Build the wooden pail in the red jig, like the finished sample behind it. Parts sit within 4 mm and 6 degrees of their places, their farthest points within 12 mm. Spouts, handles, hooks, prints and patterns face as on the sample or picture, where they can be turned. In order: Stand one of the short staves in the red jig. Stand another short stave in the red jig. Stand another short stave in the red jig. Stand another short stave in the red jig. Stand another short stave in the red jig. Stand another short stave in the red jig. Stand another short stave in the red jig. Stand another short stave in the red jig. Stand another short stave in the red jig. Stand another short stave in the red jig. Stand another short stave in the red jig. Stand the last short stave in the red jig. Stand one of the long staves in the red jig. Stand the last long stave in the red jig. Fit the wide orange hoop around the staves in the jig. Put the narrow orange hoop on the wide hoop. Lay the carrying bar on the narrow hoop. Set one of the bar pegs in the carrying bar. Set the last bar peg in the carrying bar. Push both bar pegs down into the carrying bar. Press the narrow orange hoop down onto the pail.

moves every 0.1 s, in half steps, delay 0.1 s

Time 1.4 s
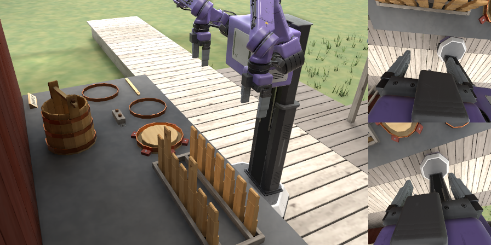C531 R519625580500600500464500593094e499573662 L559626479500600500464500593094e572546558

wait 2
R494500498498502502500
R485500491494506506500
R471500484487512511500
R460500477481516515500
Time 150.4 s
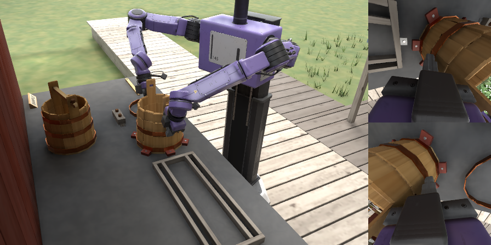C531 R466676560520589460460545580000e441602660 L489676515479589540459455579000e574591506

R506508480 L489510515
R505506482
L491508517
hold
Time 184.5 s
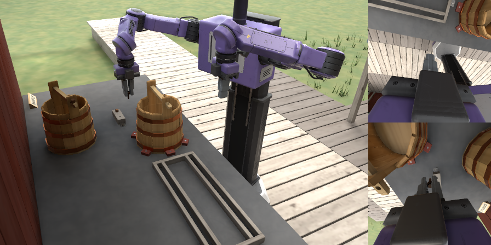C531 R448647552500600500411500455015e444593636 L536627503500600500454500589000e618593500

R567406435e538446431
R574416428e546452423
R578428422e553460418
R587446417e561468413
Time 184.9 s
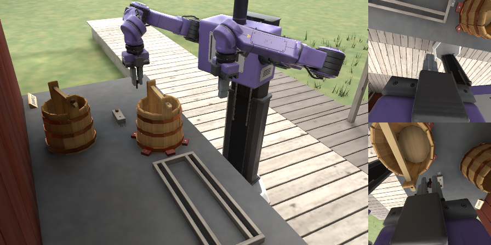C531 R459632541500600501411500455015e452584622 L536627503500600500454500589000e618593500

R591464411e567478409
R594480407e576490406
R596492407e582500406
R589500413e585508414
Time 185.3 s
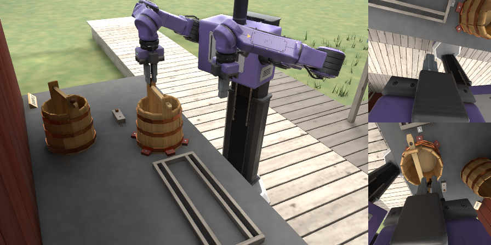C531 R478625523500600501411500455015e465581605 L536627503500600500454500589000e618592500

R580504422e584514424
R561512443
R539524469
R515532493
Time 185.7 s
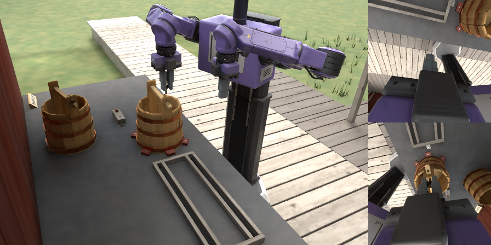C531 R489627512500600501411500455015e478583594 L537627502500600500454500589000e618593500

R499532510 L498500502
R493524515
hold
hold
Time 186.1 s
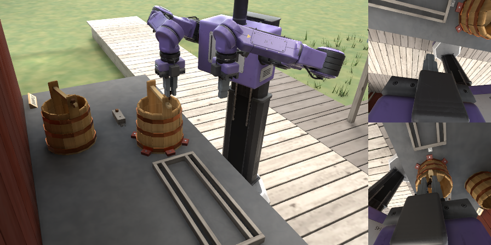C531 R490632513500600500411500455015e475584595 L536627503500600500454500589000e618593500

hold
R498506498
R496512496
R494520496
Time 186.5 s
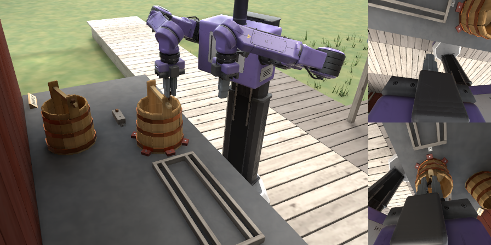C531 R490632513500600500411500455015e475584595 L537627502500600500454500589000e618593500

R498522498
R500524500
R500520500
hold
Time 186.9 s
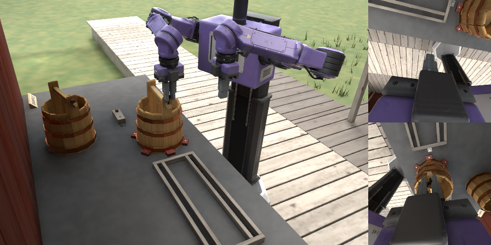C531 R489636513500600500411500455015e474586595 L537627502500600500454500589000e618593500

hold
R500508500
hold
hold
R500508500500500498518
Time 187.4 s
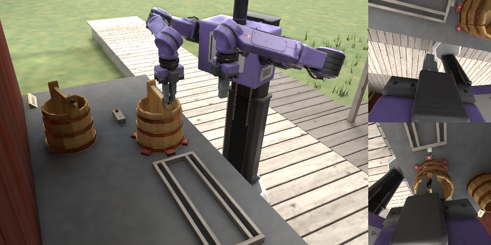C531 R489637513500600500411500455020e474586595 L537627503500600500454500589000e618593500

hold
hold
R500498500
R500496500
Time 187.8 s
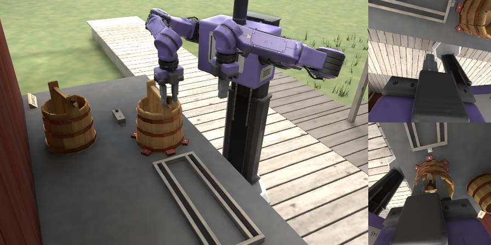C531 R489638513501600500411501455033e474586595 L536627502500600500454500589000e618593500

R500488500
R498478498e502500500
R491462491
R479454482
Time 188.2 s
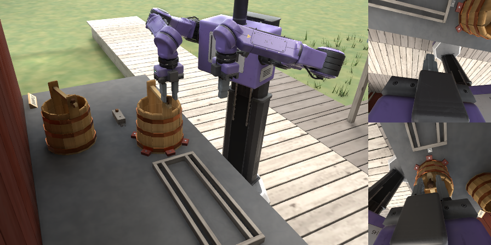C531 R488633512501600500411501455033e474586595 L536627503500600500454500589000e618593500

R461462467
R443482459
R424508476
R412526501
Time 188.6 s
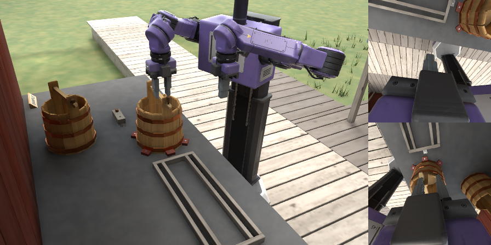C531 R480630506501600501411501454033e483589589 L537627502500600500454500589000e618593500

R403540534
R405548561e397506564
R412552577e387508585
R419552584e397512588
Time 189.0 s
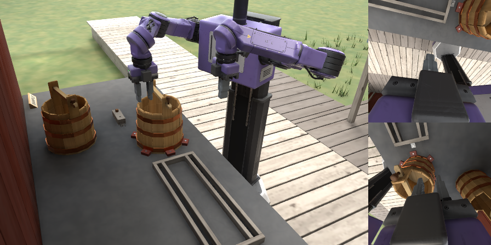C531 R463638515501600500411501455033e467590598 L536627503500600500454500589000e618593500

R421552584e415510588
R421552586e425518584
R421554586
R421554586
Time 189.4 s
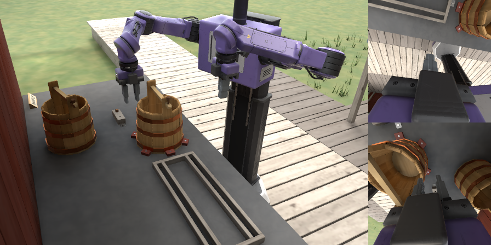C531 R449648530500600500411500455033e452593614 L537627502500600500454500589000e618593500

R421554586
R423552586e459526583
R427552590502500502500e463530583
R432552595e469530588
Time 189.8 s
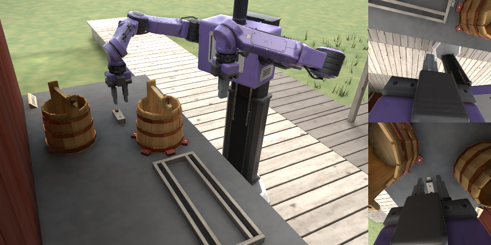C531 R434658546500600500411500455033e444598630 L536627502500600500454500589000e618593500

R440552602e474526594
R451552606e480526599
R463548611e486526601
R473546612
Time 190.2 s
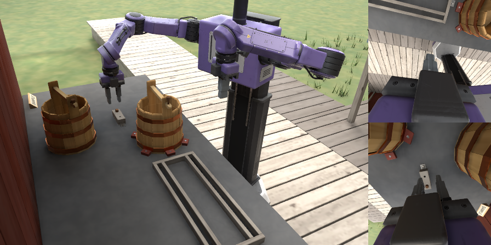C531 R425667565500600500411500455033e440603647 L536627503500600500454500589000e618593500

R481544607
R486548595
R491556567
R495564540
